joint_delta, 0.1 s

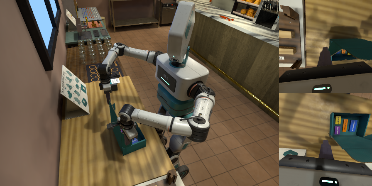R joints 103 38 -97 94 -77 86 -116, 491 -162 213, 1 9 -100, 16 98 9, 0. L joints 107 41 -103 91 -74 84 -126, 504 197 214, 1 -9 -100, 10 -99 9, 0. Torso joints 367. Base. Camera 681 703 1008, -34 -69 -64, -90 44 0

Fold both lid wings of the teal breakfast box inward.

R497473502483498498511500 L496476504487500497517501
